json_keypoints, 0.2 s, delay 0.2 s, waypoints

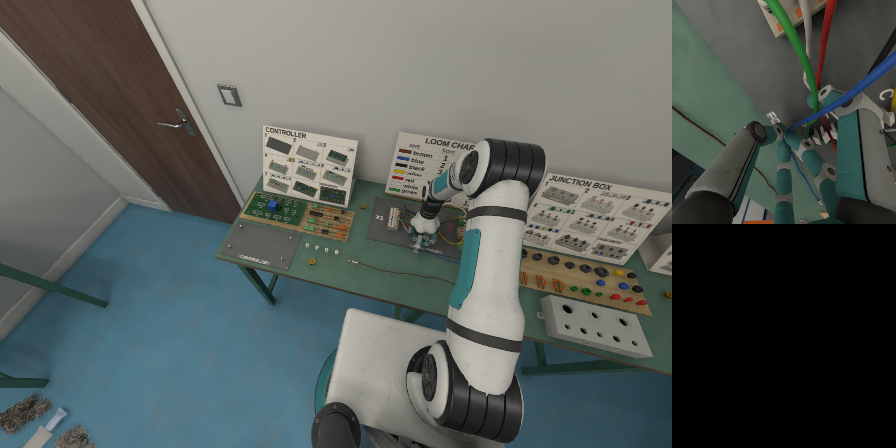R 576 -1 890, -16 -8 -98, 12 -99 6, 8, tips 0 -9 147, 53 -17 146, 6 7 147, -10 15 147, -53 -17 147. Base. Camera 12 205 1760, 53 14 -83, 25 -97 0
{"arm": {"points": [595.7, 7.8, 1007.6, 574.7, 12.5, 888.8, 578.0, -15.0, 890.3], "thumb": [0.0, -8.7, 146.9], "index": [52.9, -17.0, 146.4], "middle": [5.7, 7.0, 147.1], "ring": [-10.4, 14.6, 146.6], "little": [-52.8, -16.9, 146.5]}, "base": [0.0, 0.0, 0.000]}

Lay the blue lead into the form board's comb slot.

{"arm": {"points": [597.5, 6.4, 1018.0, 576.5, 11.0, 899.1, 579.8, -16.2, 900.6], "thumb": [0.0, -8.3, 146.7], "index": [54.0, -17.3, 146.8], "middle": [5.3, 6.7, 146.8], "ring": [-10.3, 14.6, 146.6], "little": [-52.5, -16.8, 146.5]}, "base": [0.1, -0.1, 0.000]}
